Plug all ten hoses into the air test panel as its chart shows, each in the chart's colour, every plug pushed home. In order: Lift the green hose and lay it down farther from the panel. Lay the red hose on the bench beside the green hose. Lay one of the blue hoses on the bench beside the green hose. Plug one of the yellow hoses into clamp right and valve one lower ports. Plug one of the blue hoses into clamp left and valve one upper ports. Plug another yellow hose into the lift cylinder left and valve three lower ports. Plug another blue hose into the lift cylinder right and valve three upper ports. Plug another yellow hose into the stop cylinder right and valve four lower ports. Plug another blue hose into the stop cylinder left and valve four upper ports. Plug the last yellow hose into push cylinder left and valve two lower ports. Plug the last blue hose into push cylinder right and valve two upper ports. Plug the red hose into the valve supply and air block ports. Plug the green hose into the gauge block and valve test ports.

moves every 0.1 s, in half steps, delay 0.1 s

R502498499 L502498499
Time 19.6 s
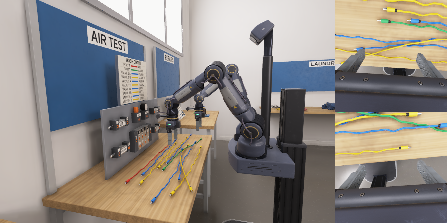C508 R560588619500600500530500595110e623482624 L509588537500600500530500595110e563489495

B505498500
B517494501
B531488502
B540485503
B542485503
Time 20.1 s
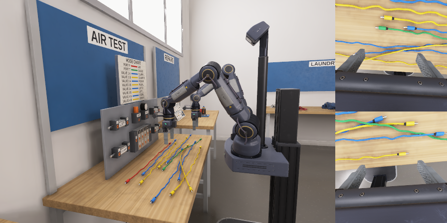C508 R550588626500600500529500596110e612482632 L500588544500600500529500596110e553489503

B532489502
B517494501
hold
hold
hold
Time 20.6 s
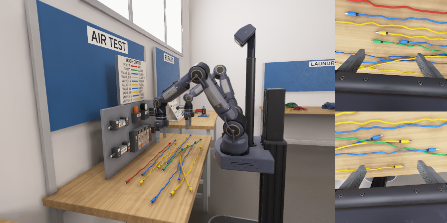C508 R543588631500600500529500596110e605482637 L493588549500600500529500596110e546489508

hold
hold
hold
hold
R502500499 L502500499
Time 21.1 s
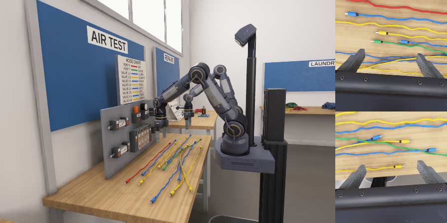C508 R542588631500600500529500596110e605482637 L492588549500600500529500596110e546489508

R502512499e497514499 L502512499e498514501
R502528499e498530501 L502528499e498532501
R502542499e496542500 L502542499e497542502
R502548499e491544501 L500548500e495544503
R502548499e493542500 L503548501e495544503
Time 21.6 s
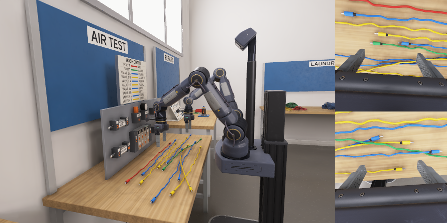C508 R542597631500600500529500596110e604490637 L492597549500600500529500596110e545497508

R503540501e497540499 L502540499e498542501
R502536499e502540499 L502536499e500540500
R502524499e507538500 L502524499e503538498
hold
hold
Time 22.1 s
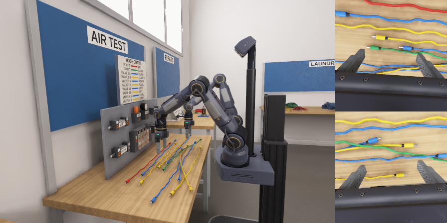C508 R542605631500600500529500596110e604498637 L492605549500600500529500596110e546506508

hold
L502502499
hold
R504500502500502500460 L502500499500498500460
R509502513504512502460 L502500496498490504460
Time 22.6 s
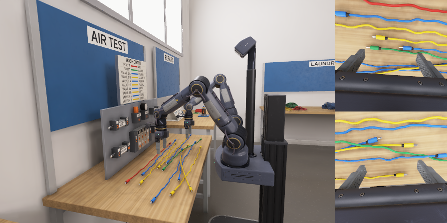C508 R542605631500600500529500596110e605499637 L492605549500600500529500596110e546506508

R513502525509522503460 L503502493495482508460
R519502533510528505460 L502502492495476510500
R520502539513532506460 L501502490494472513500
R520502539513534506460 L501502490494470513460
R522502538513534506469 L502502489495470510460
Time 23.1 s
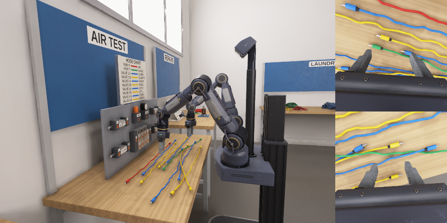C508 R546606639498600509551493586050e608498636 L492606547492600495509506599075e548504510

R523504540513534506500 L502502489493472512460
R522502538512532504500 L502502489493472512460
R523502540512534504500 L501502490494470513460
R523502540513534506500 L502504489493470512468
R523502540513534506500 L502502489493472512500
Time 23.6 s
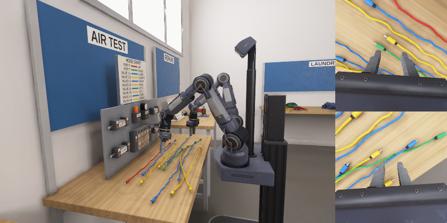C508 R552607650498598522576487564026e611497636 L492607544484598486480511597036e552503514

R523502540513534506500 L502502489494472513500
R523502540513534506500 L504502488494470513500
R522502538513532506500 L504502488493470512500
R524502537514532503500 L502502489493472512500
R525502539514534503500 L502502489493472512500
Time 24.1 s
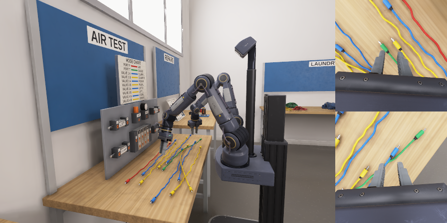C508 R558608661502594533593486535026e612497635 L492608541478594475452512587026e554502521

R524502537513534506500 L504502488493472512500
R525502539513534506500 L504502488493470512500
R525500539513534506500 L504500488494470513500
R524500537513534506500 L504502488496472512500
R525502536513532506500 L504502488495472510500
